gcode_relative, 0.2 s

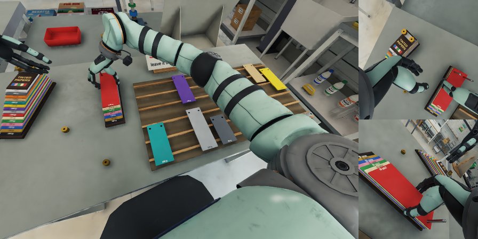R 607 31 41, -3 1 -100, 6 100 0, 55, tips 15 2 104, 17 71 106, 3 70 106. L 621 161 148, -18 -70 -69, -33 -62 72, 30, tips 13 -18 104, 20 -60 106, 5 -61 105. Base. Head -26 49. Camera 171 -33 427, 42 -29 -86, -42 -90 9

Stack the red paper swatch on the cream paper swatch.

T1 G91 G1 X0.0 Y0.0 Z0.0 A0.0 B0.0 C0.0 S58.0
T1 M100 (thumb) 0.1 -2.7 -0.1
T1 M100 (index) 0.0 2.0 -0.1
T1 M100 (middle) 0.0 2.6 0.2
T2 G91 G1 X0.0 Y0.0 Z0.0 A0.0 B0.0 C0.0 S30.1
